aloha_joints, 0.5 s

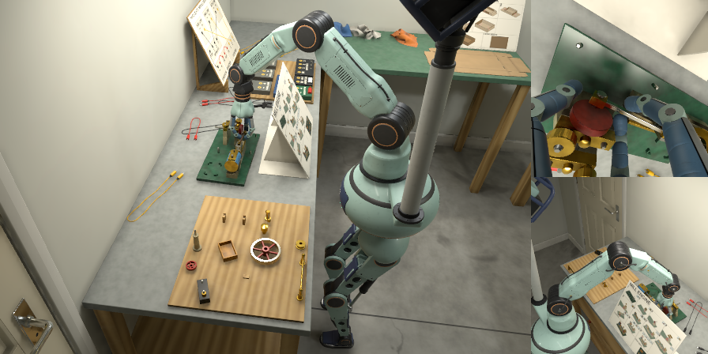R joints 25 42 89 10 51 -120, 494 -212 928, -4 12 -99, 4 99 12, 42, tips 0 -56 147, 13 8 146, -13 9 146. Torso joints 314. Base. Camera 266 1120 1853, 8 -76 -65, -99 -12 3
[0.444, 0.729, 1.549, 0.172, 0.882, -2.090, 0.30, 0.000, -0.056, 0.147, 0.013, 0.008, 0.146, -0.013, 0.009, 0.146, 0.314, 0.000, 0.000, 0.000]

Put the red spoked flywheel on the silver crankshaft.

[0.446, 0.669, 1.534, 0.159, 0.963, -2.073, 0.29, 0.000, -0.056, 0.147, 0.013, 0.008, 0.146, -0.013, 0.007, 0.147, 0.314, 0.000, 0.000, 0.000]
